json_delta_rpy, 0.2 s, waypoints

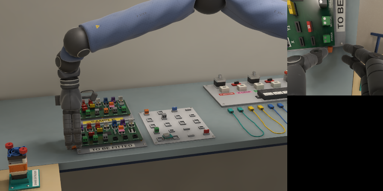R 926 174 33, -12 13 -98, -61 77 18, 34, tips 0 -29 177, 15 27 178, -15 28 178. Base. Camera 6 1234 774, 48 -78 -39, -85 -52 -1

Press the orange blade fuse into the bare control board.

{"arm": {"position": {"x": -0.3, "y": 0.7, "z": -4.3}, "rotation": {"roll": 0.3, "pitch": -0.1, "yaw": -0.6}, "grip": 0.21, "thumb": {"thumb_x": 0.0, "thumb_y": 0.8, "thumb_z": 0.1}, "index": {"index_x": 0.0, "index_y": 0.1, "index_z": -0.1}, "middle": {"middle_x": 0.0, "middle_y": -0.4, "middle_z": -0.1}}, "base": {"forward": 0.0, "left": -0.1, "turn_left": 0.0}}
